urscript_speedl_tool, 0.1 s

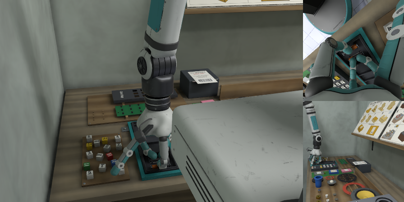R 19 455 547, 3 99 -13, -21 13 97, 17, tips 0 -19 133, 113 -36 129, 9 13 129, -10 12 129, -113 -37 129. Base. Camera 1289, 0 46 89, 100 0 0

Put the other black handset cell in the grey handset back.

speedl(in_tool([0.006, 0.003, -0.038, 0.00, 0.00, 0.00]), a=5)
rq_move(214)
set_thumb([0.000, 0.000, 0.000])
set_index([0.000, 0.000, 0.000])
set_middle([0.000, 0.000, 0.000])
set_ring([0.000, 0.009, 0.012])
set_little([0.000, 0.000, 0.000])
set_base([0.000, 0.000, 0.00])
